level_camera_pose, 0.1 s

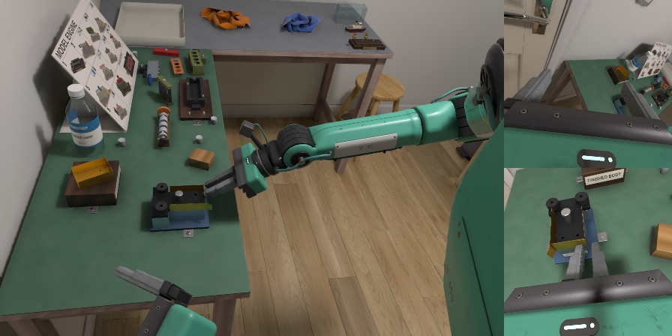R -29 603 562, -81 57 -11, -14 -1 99, 13. L -120 395 158, -77 40 50, 38 -35 86, 110. Base. Camera 1379, 7 69 72, 99 -10 0
R493651390419557489486499599013 L470599289423540550538465586110 B500500500

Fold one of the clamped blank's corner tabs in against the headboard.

R496651388418557488486499599013
